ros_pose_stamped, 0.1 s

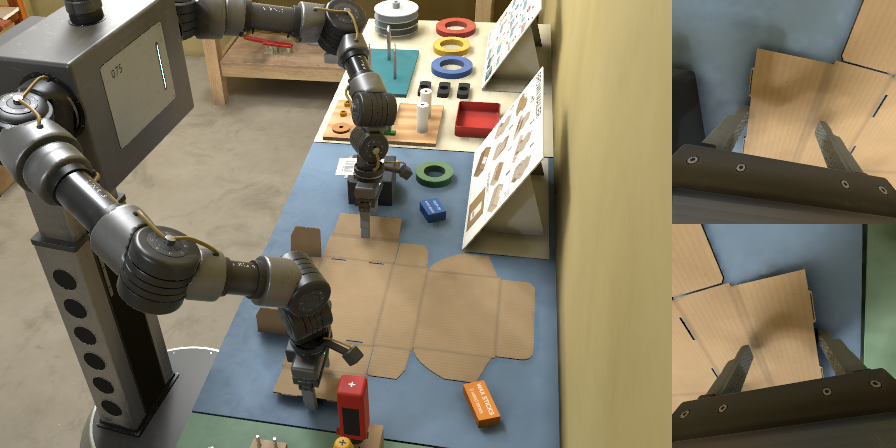R 550 -248 19, -1 14 -99, 9 -99 -14, 84. L 502 248 19, 1 -12 -99, 10 -99 13, 85. Base. Camera 939 -1105 1103, -29 74 -61, 95 32 -6
right_pose: {position: {x: 0.5498, y: -0.2483, z: 0.0192}, orientation: {x: -0.997, y: -0.046, z: 0.004, w: 0.069}}
right_gripper: {position: 0.0843}
left_pose: {position: {x: 0.5018, y: 0.2478, z: 0.0186}, orientation: {x: 0.997, y: 0.050, z: 0.002, w: 0.063}}
left_gripper: {position: 0.0846}
base: {forward: 0.0000, left: 0.0000, turn_left: 0.000}

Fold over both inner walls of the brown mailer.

right_pose: {position: {x: 0.5503, y: -0.2487, z: 0.0191}, orientation: {x: -0.997, y: -0.046, z: 0.004, w: 0.069}}
left_pose: {position: {x: 0.5030, y: 0.2354, z: 0.0183}, orientation: {x: 0.997, y: 0.048, z: 0.001, w: 0.067}}
left_gripper: {position: 0.0835}
base: {forward: -0.0001, left: 0.0000, turn_left: 0.000}
